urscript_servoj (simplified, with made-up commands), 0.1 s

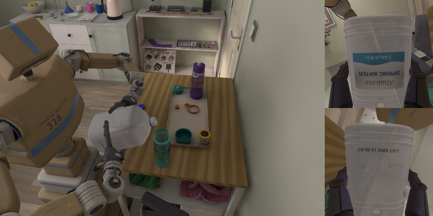R joints 76 49 -80 97 -24 56 44, 370 -84 209, -28 96 -7, -32 -2 95, 126, tips 0 -75 145, 0 70 147. L joints 70 42 -76 109 -18 28 50, 364 -11 208, -11 -99 -7, 31 3 -95, 126, tips 0 74 146, 0 -72 147. Torso joints 394. Base. Camera 658 -609 847, -13 74 -66, 99 15 -3
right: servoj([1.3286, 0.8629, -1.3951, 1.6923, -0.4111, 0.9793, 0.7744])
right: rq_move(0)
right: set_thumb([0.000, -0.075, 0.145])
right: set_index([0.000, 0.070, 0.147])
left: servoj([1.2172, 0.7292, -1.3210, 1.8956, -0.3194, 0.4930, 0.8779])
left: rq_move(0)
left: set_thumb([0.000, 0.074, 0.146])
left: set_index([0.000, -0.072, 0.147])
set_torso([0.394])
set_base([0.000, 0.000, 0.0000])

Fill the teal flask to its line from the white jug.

right: servoj([1.3266, 0.8773, -1.3940, 1.6790, -0.4146, 1.0065, 0.7719])
right: rq_move(24)
right: set_thumb([0.000, -0.045, 0.151])
right: set_index([0.000, 0.036, 0.152])
left: servoj([1.2228, 0.6831, -1.3227, 1.8653, -0.3219, 0.4863, 0.8803])
left: rq_move(23)
left: set_thumb([0.000, 0.042, 0.153])
left: set_index([0.000, -0.033, 0.152])
set_base([0.000, 0.000, -0.0005])
